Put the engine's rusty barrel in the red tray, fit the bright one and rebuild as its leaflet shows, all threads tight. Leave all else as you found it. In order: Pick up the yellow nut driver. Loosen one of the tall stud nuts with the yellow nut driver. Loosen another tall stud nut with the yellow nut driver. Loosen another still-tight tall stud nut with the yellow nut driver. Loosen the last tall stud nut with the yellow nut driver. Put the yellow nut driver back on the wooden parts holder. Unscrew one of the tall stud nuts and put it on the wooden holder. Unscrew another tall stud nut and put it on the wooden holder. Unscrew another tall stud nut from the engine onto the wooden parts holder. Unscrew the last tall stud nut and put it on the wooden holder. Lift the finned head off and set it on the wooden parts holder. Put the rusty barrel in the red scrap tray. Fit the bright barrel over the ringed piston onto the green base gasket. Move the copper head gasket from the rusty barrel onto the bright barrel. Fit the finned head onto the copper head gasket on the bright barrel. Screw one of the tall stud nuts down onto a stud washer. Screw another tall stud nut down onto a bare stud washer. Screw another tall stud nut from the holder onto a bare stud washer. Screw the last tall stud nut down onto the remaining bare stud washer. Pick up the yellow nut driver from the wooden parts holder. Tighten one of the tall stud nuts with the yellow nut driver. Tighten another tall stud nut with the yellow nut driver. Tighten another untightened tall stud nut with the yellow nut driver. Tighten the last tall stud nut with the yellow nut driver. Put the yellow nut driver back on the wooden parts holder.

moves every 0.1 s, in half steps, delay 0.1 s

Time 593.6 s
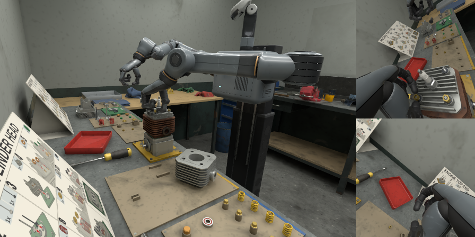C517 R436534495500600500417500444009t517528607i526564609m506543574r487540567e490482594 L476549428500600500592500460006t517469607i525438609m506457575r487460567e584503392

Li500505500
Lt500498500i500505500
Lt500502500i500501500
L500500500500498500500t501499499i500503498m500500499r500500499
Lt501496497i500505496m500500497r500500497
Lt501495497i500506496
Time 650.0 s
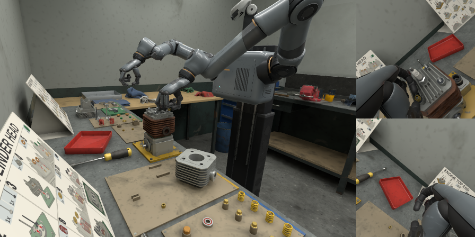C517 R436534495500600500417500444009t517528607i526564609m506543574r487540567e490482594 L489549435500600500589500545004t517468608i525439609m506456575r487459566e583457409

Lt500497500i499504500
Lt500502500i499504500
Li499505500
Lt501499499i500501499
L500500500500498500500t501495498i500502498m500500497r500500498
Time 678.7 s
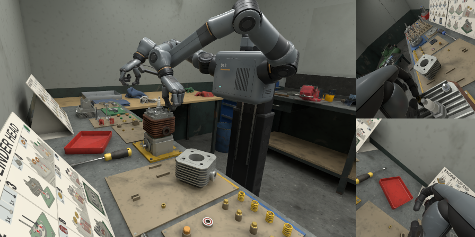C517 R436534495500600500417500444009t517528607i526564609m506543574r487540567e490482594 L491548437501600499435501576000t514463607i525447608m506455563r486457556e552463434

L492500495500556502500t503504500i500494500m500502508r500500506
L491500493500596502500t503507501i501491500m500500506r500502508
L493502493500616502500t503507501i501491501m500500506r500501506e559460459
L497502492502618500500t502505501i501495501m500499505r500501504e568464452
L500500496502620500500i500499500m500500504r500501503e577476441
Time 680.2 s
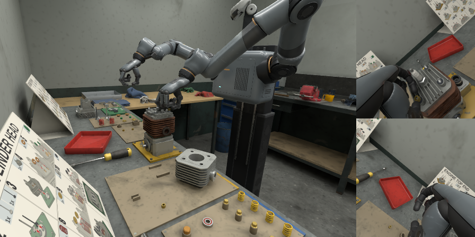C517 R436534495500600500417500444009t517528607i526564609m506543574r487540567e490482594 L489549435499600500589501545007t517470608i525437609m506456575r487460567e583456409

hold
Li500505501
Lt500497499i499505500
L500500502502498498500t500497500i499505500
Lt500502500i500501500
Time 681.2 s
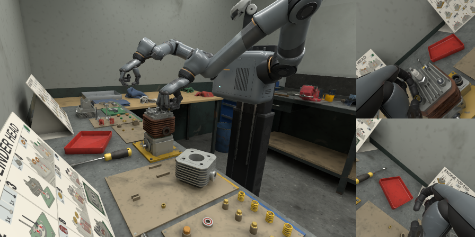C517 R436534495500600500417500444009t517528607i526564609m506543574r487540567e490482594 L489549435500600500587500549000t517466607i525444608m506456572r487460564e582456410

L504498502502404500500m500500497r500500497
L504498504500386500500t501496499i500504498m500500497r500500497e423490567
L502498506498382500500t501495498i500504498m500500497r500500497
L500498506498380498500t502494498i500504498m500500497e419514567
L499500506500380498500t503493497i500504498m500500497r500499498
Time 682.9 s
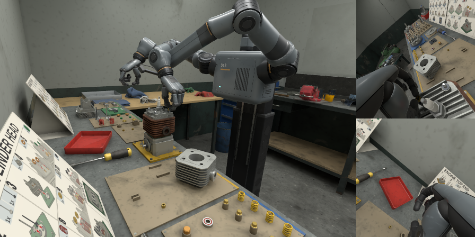C517 R436534495500600500417500444009t517528607i526564609m506543574r487540567e490482594 L491548437500600500434500576000t516464607i525446609m506455563r487458556e552463433

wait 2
Lt503495497r500499500
L496500498500504500500t503496498i500505497m500500501r500500501
L494500495500514500500t502500499i500499499m500501505r500501505
L493500493500552502500t502505500i501493500m500501509r500502507
L493502493500588502500t502506501i501492501m500499508
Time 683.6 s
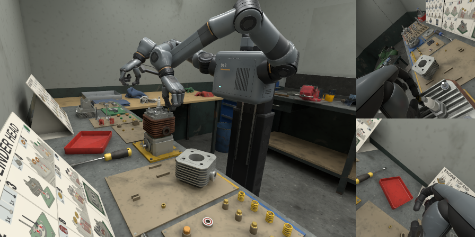C517 R436534496500600500417500444009t517528607i526564609m506543574r487540567e490482594 L491548437500600500449500586000t516466607i525444608m506456568r487459561e554461432

L497502492500606500500t502505501i501492501m500500506r500501505e553462465
L501500494500602500500i500497500m500500504r500500504e557466463
L504498500500564502500r500500503
L504500502500524502500
Lt500499500
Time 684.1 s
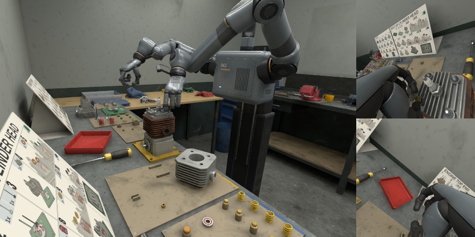C517 R437534495500600500417500444009t517528607i526564609m506543574r487540567e490482594 L491549436500600500514500599008t518471608i525437609m506456575r487460567e565455425

Lt500499500
hold
hold
hold
hold
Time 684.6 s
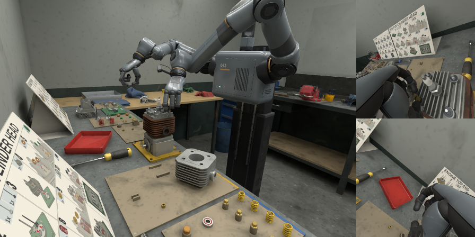C517 R436534495500600500417500444009t517528607i526564609m506543574r487540567e490482594 L491549436500600500514500599007t518470608i525437609m506456575r487460567e565455424

hold
L500502498t500498500i500503500
L500502498t500496500i500505500
hold
Lt500501500i500505500
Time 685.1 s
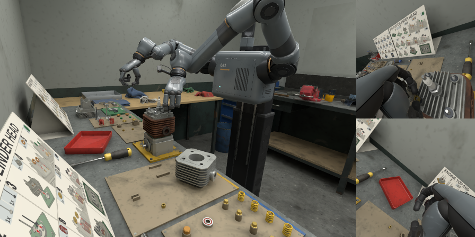C517 R436534495500600500417500444009t517528607i526564609m506543574r487540567e490482594 L490549436500600500514500599002t517468608i525441609m506456575r487460567e565455424

Li500505500
L500502498500498498500i500505500
Lt500500499i500501500
L500500502500498500500t500496499i500501499m500500499r500500499
Lt501493497i500503497m500500497r500500497
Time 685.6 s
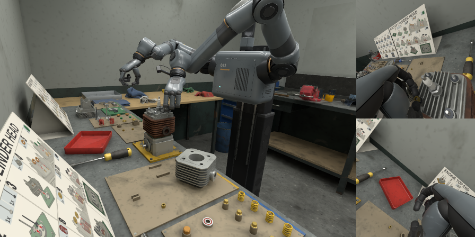C517 R436534495500600500417500444009t517528607i526564609m506543574r487540567e490482594 L490549435500600500513500599002t517469608i525446609m506456575r487460567e564455425

L500500502500488500500t501492497i500506496
L500498500500450500500t501494498m500500497r500500497
L500498502500412500500t501494498i500507497m500500497r500500497
L498498504500396500500i499506497m500500497r500500497e445532543
L496498504500398498500t502493497m500500497r500500497
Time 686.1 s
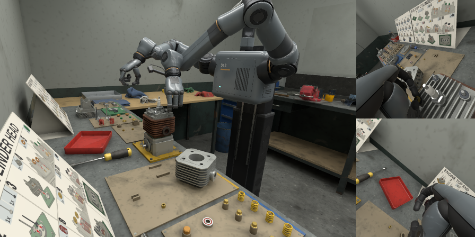C517 R436534496500600500417500444009t517528607i526564609m506543574r487540567e490482594 L491549436499600500459500591000t516467607i525446609m506456570r487459562e556460431

L496498504500436498500m500500497r500500497
L496498500500478500500m500500497
L498496498500496500500m500500497r500499497
L498494498
L498494498m500500497
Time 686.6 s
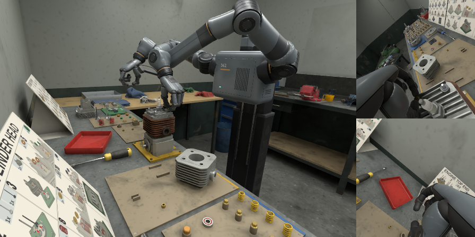C517 R436534495500600500417500444009t517528607i526564609m506543574r487540567e490482594 L491549437500600500435500576000t516466607i525446609m506456565r487459557e552463433

L498494498t503493497i499508495m500499498r500499499
L498494498
hold
hold
L498500500500504502500t503494498i500506497
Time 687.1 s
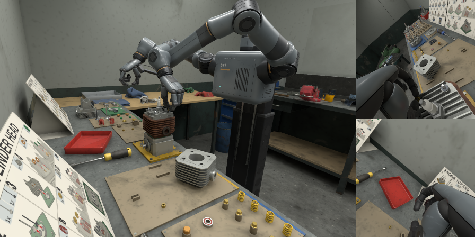C517 R436534495500600500417500444009t517528607i526564609m506543574r487540567e490482594 L490548437501600500435500576000t516466608i525446609m506455563r486458556e552463433

L498504498500514502500t501498499i500502499
L498504496500552500500t500501500i500499500
L498504496500588500500t500502500e538466477
L500502494500606500500t500503500i500498500
L504502496500602502500t500503500i500497500
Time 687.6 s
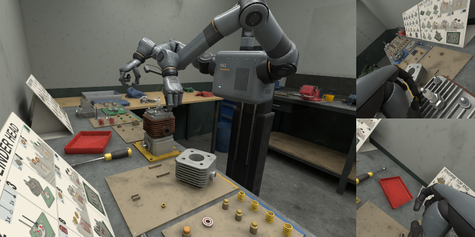C517 R436534496500600500417500444009t517528607i526564609m506543574r487540567e490482594 L490549436500600500486500599003t516469608i525444609m506455563r486458556e559457428

L504500500500564502500t500505500i501493500m500501502r500501502
L502500500t501504500m500501505r500501505
L498500500500504500500t501500500m500500506r500501505
Lt501498500m500500506r500501506
Lm500500506r500501505
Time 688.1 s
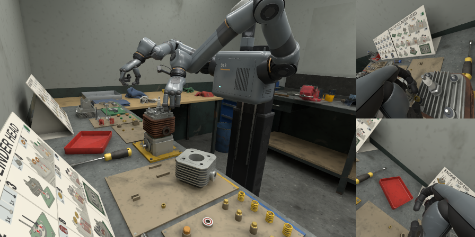C517 R436534496500600500417500444009t517528607i526564609m506543574r487540567e490482594 L490549436500600500515500599008t517471608i525437609m506456570r487459562e565455424

L502500500500506500500m500501505r500501504e504494502
L502500496500544500500t500499500e529490482
L500500496500580500500r500500501
L500500498500562500500
L502502498
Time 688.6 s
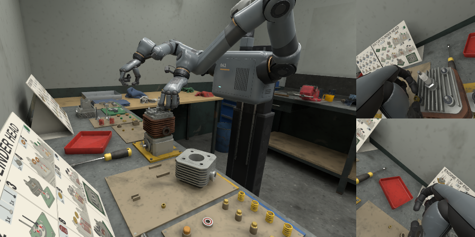C517 R436534495500600500417500444009t517528607i526564609m506543574r487540567e490482594 L490549435501600499552500586007t517470608i525437609m506457575r487460566e572454418

hold
hold
hold
hold
Lt500496500i499506499
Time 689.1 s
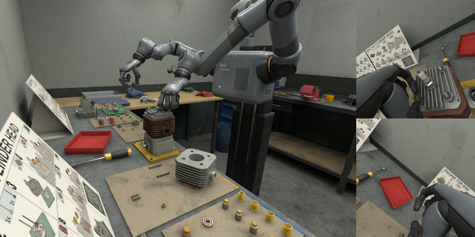C517 R436534496500600500417500444009t517528607i526564609m506543574r487540567e490482594 L490549435500600500553500585007t517470608i525437609m506457575r487460566e572454418

hold
Lt500496500
Lt500502500i499505500
hold
Lt501501500i500499500
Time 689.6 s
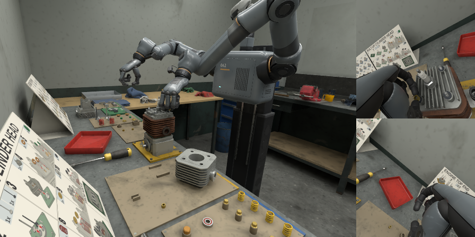C517 R436534496500600500417500444009t517528607i526564609m506543574r487540567e490482594 L490549435500600500553500585001t517469608i525445609m506457575r487460566e572454418

L500500500502498500500t501497499i500501498m500500499
Lt501495498i500502498m500500497r500500497
L500498500500498500500
L500498500498488500500t500497499m500500497r500500497
L500498502500450500500m500500497r500500497e467498533
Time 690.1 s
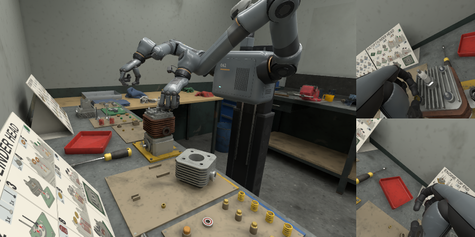C517 R436534495500600500417500444009t517528607i526564609m506543574r487540567e490482594 L490549435501600500551500586000t517467607i525445608m506457572r487460564e572455418

L502498502500412500500m500500497r500500497
L500498504500394500500t501496499i500503499m500500497
L499500506500390500500m500500497r500499498e434528552
L498500504500390498500t502495498i499504499m500500497r500499498
L498498504500398498500t503494498i500504498m500500497r500499498
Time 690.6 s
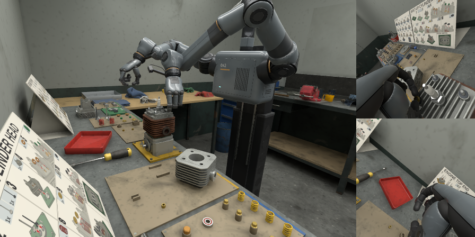C517 R436534496500600500417500444009t517528607i526564609m506543574r487540567e490482594 L491549436499600500459499591000t516467608i525446608m506456567r487459559e556460431

L496498502500436498500t503493497i500505497m500499498r500499498
L496498500m500499498r500499498
L498496498500496500500i500506496
Lr500499499
L498494498t503493497i500507496
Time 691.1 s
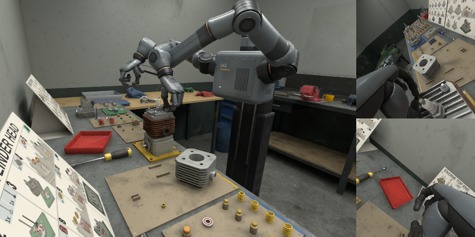C517 R436534495500600500417500444009t517528607i526564609m506543574r487540567e490482594 L491549437500600500435500576000t516466608i525445608m506455564r486458557e552463433

hold
L496494498
hold
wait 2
L498500498500504500500t502496498i500504498
L498504496500514500500t500501500i500501500
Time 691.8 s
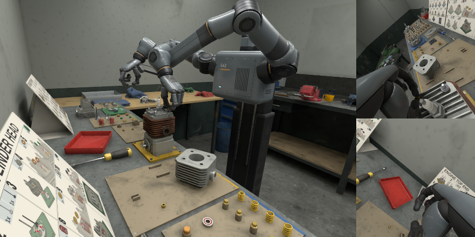C517 R436534495500600500417500444009t517528607i526564609m506543574r487540567e490482594 L491548437500600500435500576000t516466608i525445609m506455564r486457557e552463433

L498504496500552502500i500499500e521478490
L498504494500590502500t500502500i500498500
L501502494500606500500t500502500i500497500
L504500496500600500500t500503500i500497500e557466461
L504500498500564500500t501504500i501495500m500501504r500501504
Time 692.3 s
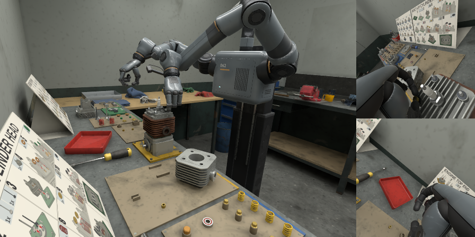C517 R436534496500600500417500444009t517528607i526564609m506543574r487540567e490482594 L490549436501600500496500600003t516469608i525442609m506455564r486457557e563456426

Lm500500506r500501505
Lt501500500m500500506r500501505
L496500500500500502500m500500506r500501505
Lm500500505r500501505
Lm500500504r500501504
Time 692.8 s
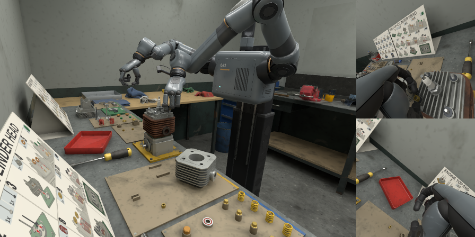C517 R436534496500600500417500444009t517528607i526564609m506543574r487540567e490482594 L490549436500600500515500599007t517471608i525438609m506456572r487459564e565455425

L502500498500504500500
L500500498500528500500
L498502498500554500500
L500500496500566500500e545494462
L502500496500564500500
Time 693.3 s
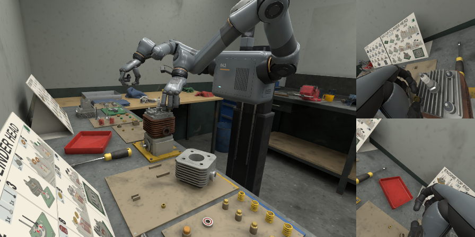C517 R436534496500600500417500444009t517528607i526564609m506543574r487540567e490482594 L490549436500600500541500591007t517470608i525438609m506456575r487460567e571454419

L502500498500542500500
hold
hold
hold
hold
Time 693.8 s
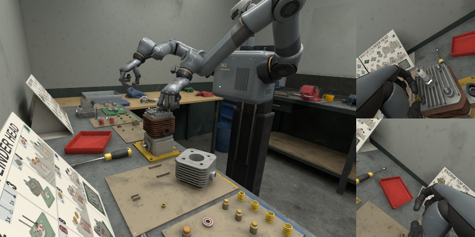C517 R436534495500600500417500444009t517528607i526564609m506543574r487540567e490482594 L490549435500600499562500579007t517470608i525438609m506456575r487460567e574454416

hold
Lt500495500i499505500
hold
Li499505500
Lt500502500i499505500
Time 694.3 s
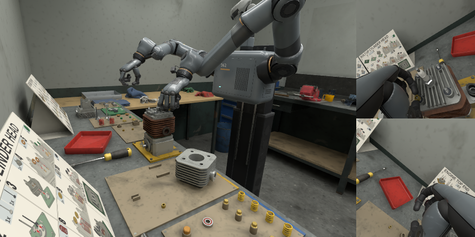C517 R436534495500600500417500444009t517528607i526564609m506543574r487540567e490482594 L490549435500600500562500579002t517467608i525442609m506456575r487460567e574454416

Li499505500
Lt501500499i500501499
L500500502502498500500t501496498i500502497m500500498r500500499
Lt501493497i500504496m500500497r500500497
L500498502500496500500t501496499i500503498m500500497
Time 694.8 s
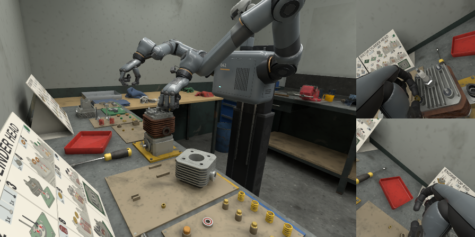C517 R436534495500600500417500444009t517528607i526564609m506543574r487540567e490482594 L490549435500600500561499579000t517467607i525445608m506456574r487460566e574455416

L500498500500490500500t501499500i500502499m500500497r500500497
L500498502500460500500m500500497r500500497e472496528
L502498502500428500500m500500497r500500497
L502498504498414500500t501496499i500503499m500500497
L500500506498410500500i500504499m500500497r500499498e442514549
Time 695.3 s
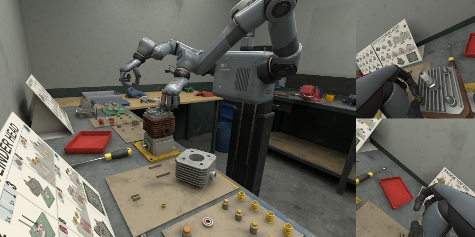C517 R436534495500600500417500444009t517528607i526564609m506543574r487540567e490482594 L490549435500600501528499596000t517467607i525445608m506456569r487460561e566455423

L499500506500410498500t501495498i500504498m500500497r500499498
L498498504500410498500t502495498i500505498m500500497r500499498
L496498504500410498500t502494497i500505497r500499498
L496498504500416498500t503493497i500506497m500499498r500499498e460532529
L496498502500448500500r500499498
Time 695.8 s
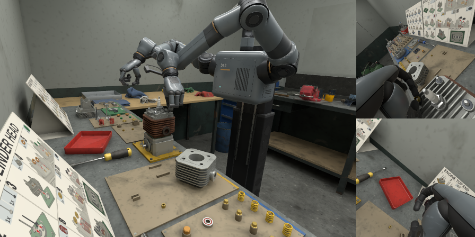C517 R436534495500600500417500444009t517528607i526564609m506543574r487540567e490482594 L491549436500600500447500585000t516466607i525446609m506456564r487458558e553462432

L496496500500482500500
L496494498
hold
L496492498
hold
L496492498
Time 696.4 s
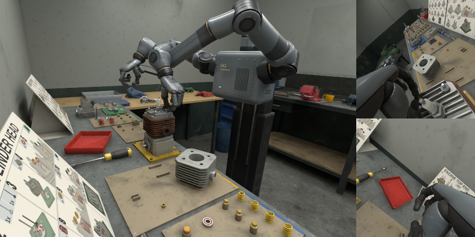C517 R436534495500600500417500444009t517528607i526564609m506543574r487540567e490482594 L491549437500600500435500576000t516466608i525446609m506455563r486457556e552463433

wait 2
L496496498500504502500t502497498i500503498
L496500498500514502500t500500499i500501500
L496500496500550500500t500501500i500499500
L498500494500588500500t500502500i500498500e538466477
L500500494500606502500t500503500i500498499
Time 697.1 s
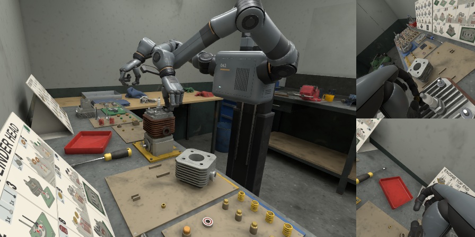C517 R436534496500600500417500444009t517528607i526564609m506543574r487540567e491482594 L490549436500600500466500594001t515467608i525444609m506455563r486457556e557459430

L502500496500602502500t500503500i500497500
L504500498500564500500t501505500i500494500m500501504r500501504
L502502500500522500500t502502500m500500506r500501505
L498502500t501500500m500500506r500501505
Lt501498500m500500506r500501505
